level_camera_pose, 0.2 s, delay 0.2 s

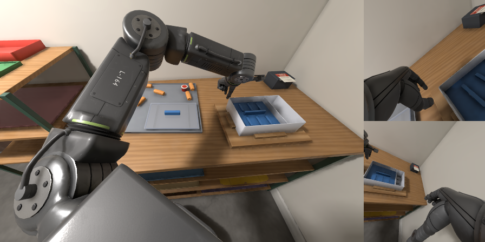R 453 84 40, 0 100 0, 54 0 84, 81, tips 13 -10 103, 18 89 104, 3 90 105, -11 90 102, -24 88 86. L 212 348 477, 8 100 3, 6 2 -100, 12, tips 13 -22 105, 13 -56 106, 5 -37 62, -9 -33 55, -18 -33 50. Base. Head 33 48. Camera 473, 0 75 66, 100 0 0
R613521260500600500554500584081t500500500i500500500m500500500r500500500l500500500 L553587369508600503506502400012t500500500i500500500m500500500r500500500l500500500 B500500500 E500500

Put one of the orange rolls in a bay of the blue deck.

L528587383504600502502502400012m500500499
